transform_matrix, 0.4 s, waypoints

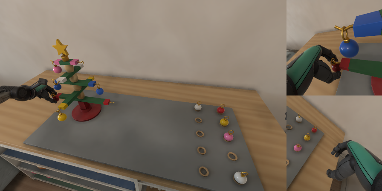R 519 -359 185, 0 1 -100, 100 0 0, 48, tips 15 15 124, 24 78 126, 6 78 125, -10 40 66, -22 39 59. L 578 648 77, 33 -11 -94, -77 -61 -20, 27, tips 15 -24 124, 24 -66 126, 6 -66 126, -10 -42 58, -22 -41 53. Base. Head 14 30. Camera 155 22 523, 76 21 -62, 24 -97 -4
right matrix: 0.004 1.000 0.001 0.519 1.000 -0.004 0.006 -0.359 0.006 0.001 -1.000 0.185; gripper: 0.048; thumb: 0.015 0.015 0.124; index: 0.024 0.078 0.126; middle: 0.006 0.078 0.125; ring: -0.010 0.040 0.066; little: -0.022 0.039 0.059
left matrix: 0.548 -0.769 0.330 0.578 -0.785 -0.609 -0.113 0.648 0.287 -0.197 -0.937 0.077; gripper: 0.027; thumb: 0.015 -0.024 0.124; index: 0.024 -0.066 0.126; middle: 0.006 -0.066 0.126; ring: -0.010 -0.042 0.058; little: -0.022 -0.041 0.053
base: 0.000 0.000 0.000
head: 0.250 0.521

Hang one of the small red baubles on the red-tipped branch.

right matrix: 0.004 1.000 0.001 0.519 1.000 -0.004 0.006 -0.360 0.006 0.001 -1.000 0.185; index: 0.024 0.079 0.126; little: -0.021 0.039 0.059
left matrix: 0.547 -0.770 0.328 0.578 -0.786 -0.608 -0.115 0.637 0.288 -0.194 -0.938 0.066; gripper: 0.012; thumb: 0.016 -0.031 0.123; index: 0.023 -0.062 0.125; middle: 0.006 -0.063 0.125; little: -0.021 -0.041 0.053
head: 0.248 0.522
